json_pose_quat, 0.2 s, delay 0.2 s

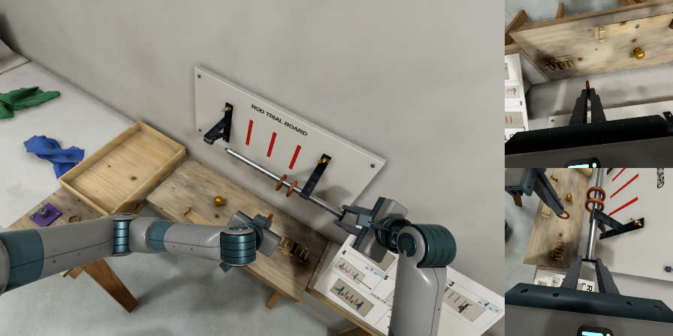R 706 -188 319, 43 45 -78, 86 4 50, 33. L 626 -18 194, 69 3 -73, -4 100 0, 8. Base. Camera 231 -115 951, 56 25 -79, 56 -82 14
{"right": {"position": [0.706, -0.188, 0.319], "rotation": [0.021, 0.608, 0.722, 0.328], "gripper": 0.033}, "left": {"position": [0.626, -0.018, 0.194], "rotation": [0.370, -0.020, 0.929, 0.008], "gripper": 0.008}, "base": [0.000, 0.000, 0.000]}

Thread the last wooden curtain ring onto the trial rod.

{"right": {"position": [0.706, -0.187, 0.319], "rotation": [0.022, 0.608, 0.724, 0.327], "gripper": 0.023}, "left": {"position": [0.608, 0.083, 0.257], "rotation": [0.412, -0.023, 0.911, 0.012], "gripper": 0.000}}
